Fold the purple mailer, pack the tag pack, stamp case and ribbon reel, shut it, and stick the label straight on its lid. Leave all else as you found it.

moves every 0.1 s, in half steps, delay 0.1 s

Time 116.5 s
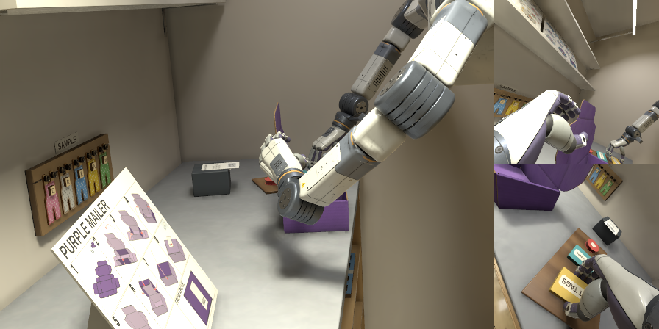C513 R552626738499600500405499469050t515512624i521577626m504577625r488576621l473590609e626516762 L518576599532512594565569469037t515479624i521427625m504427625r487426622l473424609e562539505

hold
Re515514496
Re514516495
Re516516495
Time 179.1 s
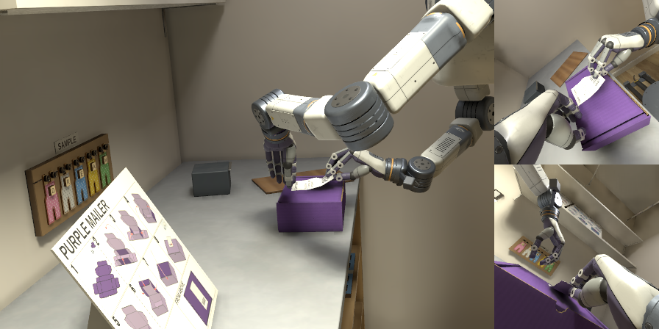C513 R545605650411542516459409508000t516540624i522549625m504552624r488546621l472549609e654582697 L517602629502600500486500401018t515470624i521436625m504437625r488436621l473434609e544548532

R497502490501508498500
R495502484500516500500
R495500484500514500500
hold
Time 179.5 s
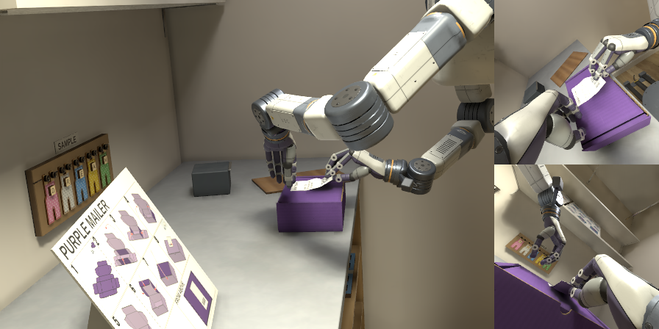C513 R544606649412542521459409510000t516540624i522549625m504552624r488546621l472549609e654583692 L517602629502600499486500401018t515470624i521436625m504437625r488436621l473434609e544548532

hold
hold
hold
hold
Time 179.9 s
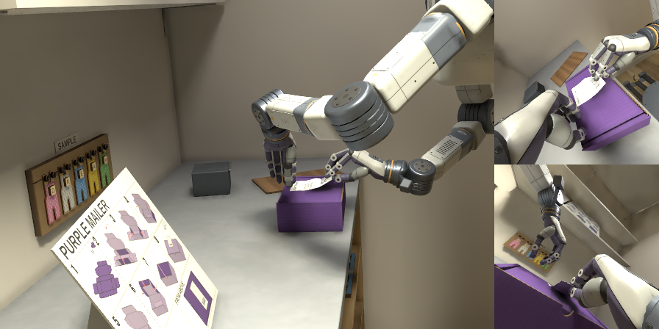C513 R544605648412542522459409511000t516540624i522549625m504552624r488546621l472549609e654583690 L517602629502600499486500401018t515470624i521436625m504437625r488436621l473434609e544548532

L507504520
L515508544
L522510561
L519508562
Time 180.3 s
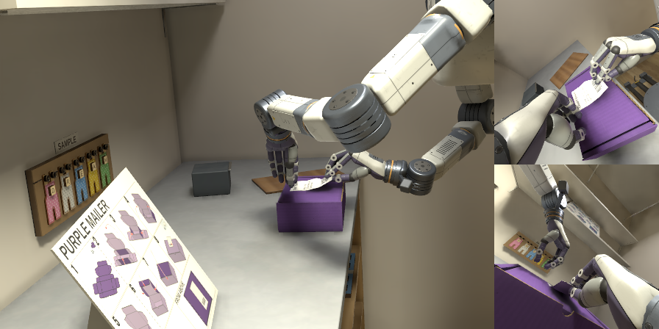C513 R544605648412542522459409510000t516540624i522549625m504552624r488546621l472549609e654583690 L519603634502600500486500401018t515470624i521436625m504437625r488436621l473434609e544549535

L519508562
L518510559
L519512554
L517516550
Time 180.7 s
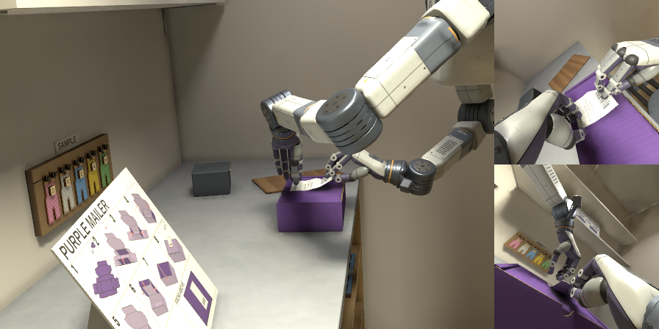C513 R544605648412542522459409511000t516540624i522549625m504552624r488546621l472549609e654583690 L522604646502600499486500401018t515470624i521436625m504437625r488436621l473434609e542552545

L513522540
Rt505513496m501495497 L508526526
L503524512
L501520506
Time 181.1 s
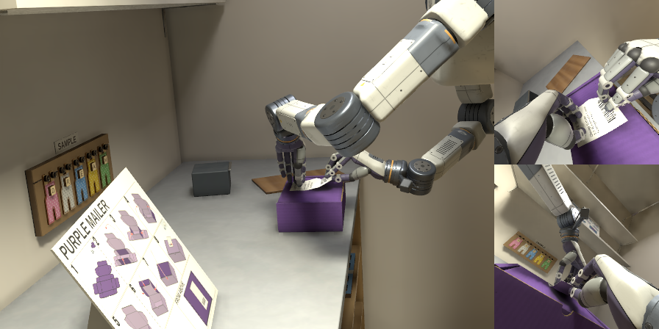C513 R544605648412542522459409511000t516540624i522549625m504552624r488546621l472549609e654583690 L525609653502600499486500401018t515470624i521436625m504437625r488436621l473434609e542555552

L500512500
Rt503510496i498493497m500497498 Lm500498501
Rt501503499i499498499m500499499 L500510500t500497500i500501500m500499501
Rt500499500i500501500m500501500r500501500l500501500 Lt500493498i500503499m500501500
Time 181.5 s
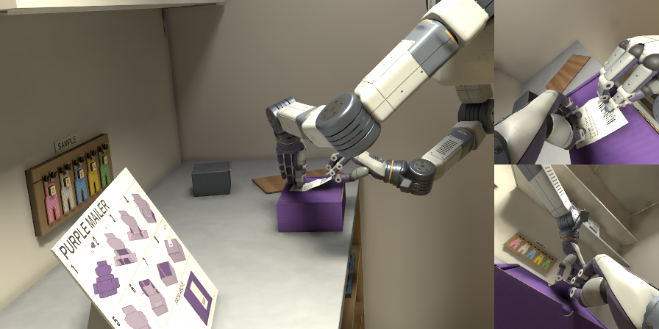C513 R544605648412542522459409511000t516539624i521549625m505551623r488546621l472549609e654583690 L525610654502600500486500401018t516470624i521436625m504438624r488436621l473434609e542556553

Rt500498500i501504501m500504501r500504500l500504500 Lt500489497i500505499
Rt500496500i501509503m500506501r500506500l500505500 Lt500490497
Rt500493499i501516501m500507501r500508500l499511500 Lt500496499i500501500
Rt499493499i500514501m500505501r500508500l500508500 Lt499509503i500495502m500496502
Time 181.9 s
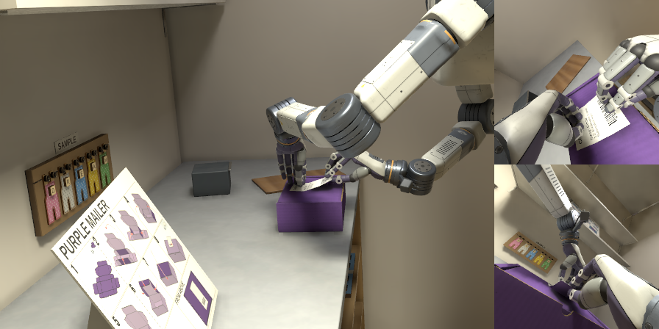C513 R544605648412542522459409511005t516535625i522553627m505556624r488551621l473553609e654583690 L525610654502600500486500401005t516460621i521441624m504440624r488436621l473434609e542556553

Rt499495499i499506498m499504501r500509501l500507500 L499508494
R501498498t498496500m499503501r499507501l500505500 Li500494502m500495503
R508492499l500504500 Lt500507501i500494501m500495502
R520484497r500502500 Lt500507501i500494501
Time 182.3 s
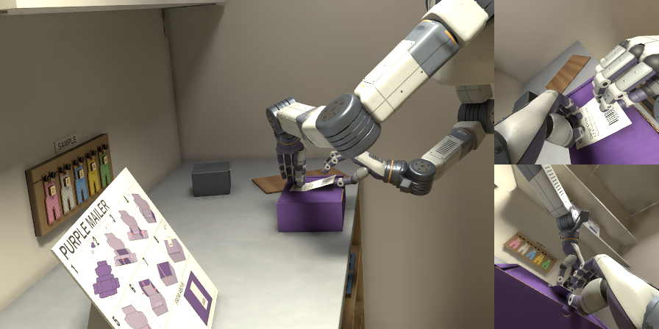C513 R544605648412542522459409510020t515527624i521562625m504561625r488561621l472563609e654583690 L525610654502600500486500401012t515466624i521439625m504438625r488436621l473434609e542556553

R548484493500498497500t499501499m500501500e532488517 Lt500506501i500495501m499495502
R574488488500496497500t500502499
R587500490500494497500t500503499 Lt498503501
R583514492498494496500t500504500 Lt498501501i500499500m500498501
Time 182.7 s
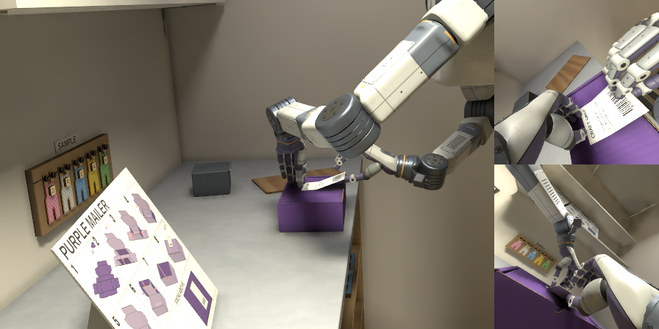C513 R554603647412543521458410510020t514527624i521562625m504562625r488563621l472565609e659581693 L525610654502600500486500401022t516472625i521434626m504435625r488436621l473434609e542556553

R551544496498494496500 Lt499499500i500501500
R518570496498494496500 Li500502500
R491586498500496497500 Li500503499m500499501
R481582498501496496500t501501500 Lt499498499
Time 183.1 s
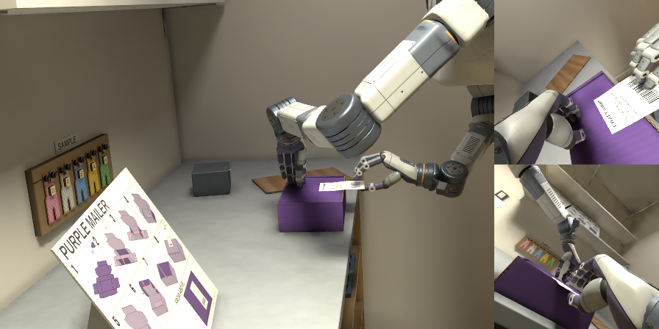C513 R563612646413546517455411509017t514530624i521562625m504562625r488563621l472565609e664579695 L525609654502600500486500401022t516472625i521435626m504435625r488436621l473434609e542556553

R487554498e470512493 Lm501500501
R494524498t501503500i500499500m500499500
Rt501507498i500497499m500498499 Lt500497499m500501500
Rt500499500i500501500m501500500 Lt501493498i500503499m500502499
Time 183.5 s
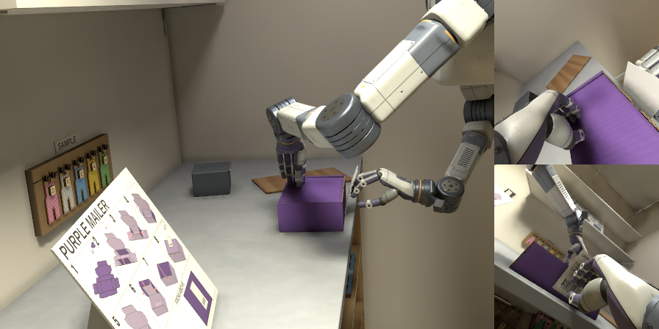C513 R561622645413547516454412508014t515532624i521562625m504562625r488563621l472565609e659581693 L524610654502600500486501401018t515470624i521437625m504436625r488436621l473434609e542556553

Rt500498500i500501500m500501500 Lt501488497i500506499m500503499
Rt499497501 L501502496497492498500t501488496i500506498
Rt500499501 L499490494498478493500t501492498m500503500
L500480497497466490500t500498499m500501500e501496486
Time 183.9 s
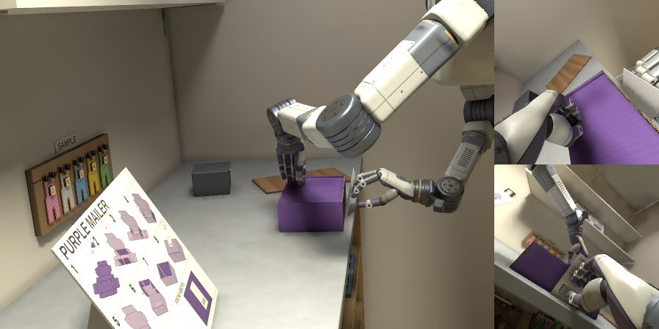C513 R561622645413547516454412508015t515532624i521562625m504562625r488563621l472565609e659581693 L525610654502600499490500401002t516457620i521443623m504439624r488436621l473434609e542556553

L501472498500462490500t499506502i500496501m500498500r500498500l500499500
L504470498499462492500t499516504i500490502m500493501r500495500l500495500
L507472498499462492500t499518504i500489503m500492502r500495500l500495500
L510472497497462490500t500514502i500490501m500492501r500494500l500494500
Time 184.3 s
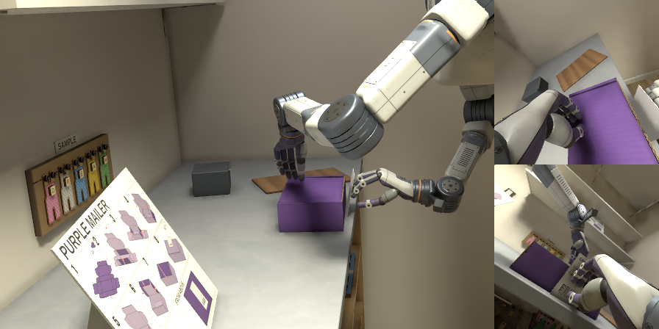C513 R561622645413547516454412508016t515532625i521562625m504562625r488563621l472565609e659581693 L525604653509600500515499401016t515467623i521436624m504435624r488433621l473431609e543556550

L511474496498462489500
L514476495500462490500m500498500
L515478494499462492500
L519478492497460490500t500501500
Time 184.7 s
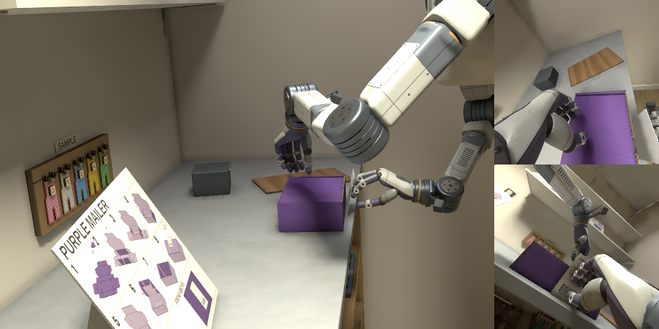C513 R561622645413547516454412508016t515532625i521562625m504562625r488563621l472565609e659581693 L528599653515599503540497409033t515477624i521429625m504429625r488428621l473426609e545558548

L520480493498462489500
L519480494500462490500
L522482494499462492500
L523482492497462490500
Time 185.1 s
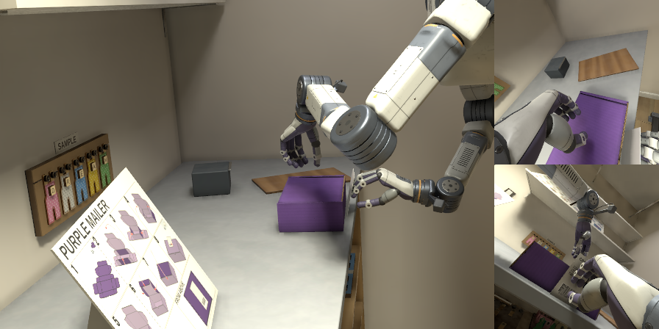C513 R561622645413547516454412508016t515532625i521562625m504562625r488563621l472565609e659581693 L532595651521598508563493422034t515477624i521429625m504429625r488428621l473426609e549561547

L525484494498462489500
L523488492498462489500
L525490494497462490500
L526494492497462490500e515518514
